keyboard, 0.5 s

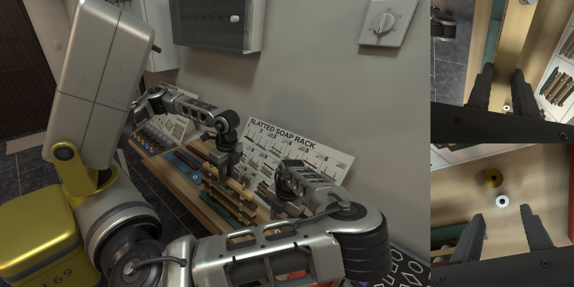R 203 576 454, -1 100 0, 66 0 -75, 44. L 31 478 559, 0 100 -1, 75 0 67, 23. Base. Camera 1425, -1 52 85, 100 1 0

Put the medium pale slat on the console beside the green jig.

L> d5 r61 w4 x6
